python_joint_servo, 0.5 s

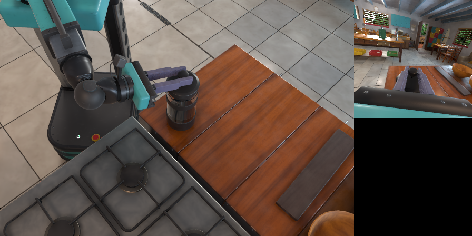R joints -30 86 62 77 -87 -95, 427 521 192, -46 86 -23, 88 48 1, 31. Torso joints 699. Camera 972 512 849, -52 -1 -85, -4 100 2
arm.servo_j([-0.527, 1.493, 0.062, 1.340, -1.522, -1.650])
arm.gripper.move(0.031)
torso.move(0.699)

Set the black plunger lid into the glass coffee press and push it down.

arm.servo_j([-0.524, 1.471, 0.063, 1.342, -1.520, -1.672])
arm.gripper.move(0.024)
